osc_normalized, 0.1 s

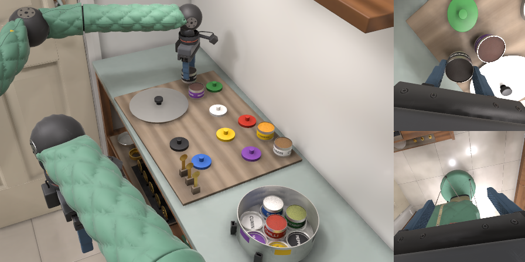R 349 -99 261, 0 0 -100, 0 -100 0, 110. L 912 565 72, 0 0 -100, -70 -72 0, 53. Base. Camera 283 -725 975, 35 69 -63, 89 -45 1

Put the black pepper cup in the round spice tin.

[-0.003, -0.001, 0.001, 0.000, 0.000, 0.000, -1.00, -0.007, -0.056, 0.117, -0.001, 0.000, -0.007, 0.22, 0.000, 0.000, 0.000]
